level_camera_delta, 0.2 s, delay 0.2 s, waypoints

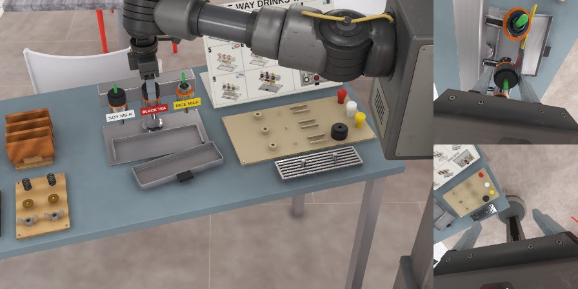R 475 684 1296, 0 100 0, 100 0 0, 110. L -202 940 1261, 0 100 0, 23 0 -97, 54. Base. Camera 1131, -2 67 74, 100 3 0

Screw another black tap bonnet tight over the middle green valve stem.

R500500500 L500500500500432500500 B501500500
